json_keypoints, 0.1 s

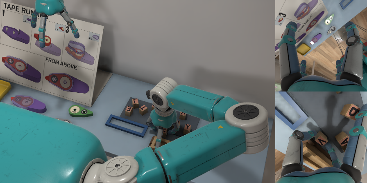R 432 -260 826, 11 1 -99, 9 -100 0, 34, tips 0 -24 123, 94 0 111, 0 24 123, -96 0 109. L 451 105 1140, 0 0 -100, 0 -100 0, 126, tips 0 73 123, 73 0 123, 0 -73 123, -73 0 123. Camera -290 -435 1809, 64 24 -73, 35 -94 0
{"right": {"points": [418.9, -261.5, 945.7, 429.1, -232.9, 826.5, 434.1, -286.6, 826.3], "thumb": [0.0, -23.7, 123.2], "index": [94.0, 0.0, 110.5], "middle": [0.0, 23.5, 123.1], "ring": [-95.9, 0.0, 108.9]}, "left": {"points": [450.8, 105.5, 1259.7, 450.6, 32.4, 1139.7, 450.5, 178.5, 1139.7], "thumb": [0.0, 72.7, 123.1], "index": [72.8, 0.0, 123.1], "middle": [0.0, -72.8, 123.1], "ring": [-72.8, 0.0, 123.1]}}

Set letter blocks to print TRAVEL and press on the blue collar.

{"right": {"points": [418.8, -261.5, 945.9, 429.1, -234.1, 826.7, 434.0, -285.5, 826.4], "thumb": [0.0, -21.7, 123.2], "index": [96.9, 0.0, 107.6], "middle": [0.0, 21.5, 123.1], "ring": [-96.2, 0.0, 108.9]}}
